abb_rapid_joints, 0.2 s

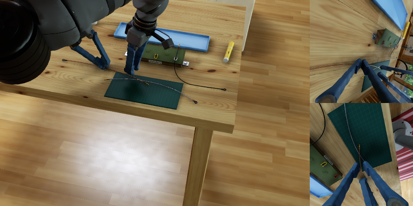R joints -61 136 19 94 142 -41 134, 532 -369 843, 7 20 -98, -94 35 0, 13. L joints 58 -14 -64 45 88 -69 -121, 575 -274 816, 3 -62 -78, -8 -78 62, 0. Camera -504 -520 1582, 76 5 -64, 11 -99 5
T_ROB_R: MoveAbsJ [-60.6,135.5,19.0,94.0,141.9,-40.8,133.5], vmax, fine, tool0;
T_ROB_R: g_MoveTo 13.3;
T_ROB_L: MoveAbsJ [57.7,-13.7,-63.6,44.9,88.4,-68.7,-120.8], vmax, fine, tool0;
T_ROB_L: g_MoveTo 0.0;

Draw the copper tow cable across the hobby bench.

T_ROB_R: MoveAbsJ [-61.2,135.8,19.1,94.0,141.7,-40.2,133.6], vmax, fine, tool0;
T_ROB_L: MoveAbsJ [56.9,-13.1,-64.3,47.5,87.4,-68.9,-118.5], vmax, fine, tool0;
